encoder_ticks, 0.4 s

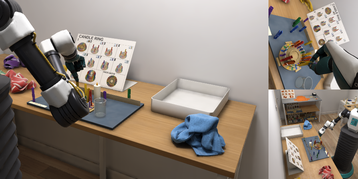R joints -11 34 139 12 -86 13, 370 -334 181, 7 -25 -96, 99 9 5, 0, tips 16 40 123, 16 54 125, 7 45 63, -10 43 56, -22 42 51. Torso joints 461. Base. Camera -816 -521 586, 93 -5 -36, -4 -100 3
1926,2431,3625,2185,1075,2194,0,16,40,123,16,54,125,7,45,63,-10,43,56,-22,42,51,461,0,0,2048

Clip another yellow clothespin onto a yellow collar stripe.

1875,2437,3591,2185,1171,2157,0,17,51,119,18,42,120,7,45,62,-10,44,55,-22,42,51,461,0,0,2048
